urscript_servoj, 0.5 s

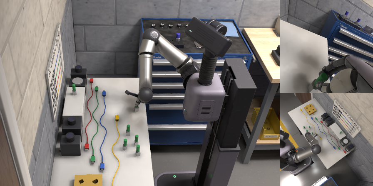R joints 131 22 46 131 106 90 31, 346 -141 60, 32 -15 -94, -43 -90 0, 9, tips 13 28 104, 20 50 105, 6 50 105, -8 34 53. Torso joints 725. Base. Camera 486 1263 1311, -8 -76 -64, -100 6 5
servoj([2.2784, 0.3882, 0.8091, 2.2944, 1.8526, 1.5780, 0.5384])
rq_move(225)
set_thumb([0.013, 0.028, 0.104])
set_index([0.020, 0.050, 0.105])
set_middle([0.006, 0.050, 0.105])
set_ring([-0.008, 0.034, 0.053])
set_torso([0.725])
set_base([0.000, 0.000, 0.0000])

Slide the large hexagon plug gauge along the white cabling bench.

servoj([2.2634, 0.3152, 0.8704, 2.3521, 1.9189, 1.5545, 0.6581])
rq_move(255)
set_thumb([0.014, 0.041, 0.100])
set_index([0.019, 0.044, 0.103])
set_middle([0.005, 0.043, 0.103])
set_ring([-0.008, 0.034, 0.050])
set_base([0.000, 0.000, 0.0002])
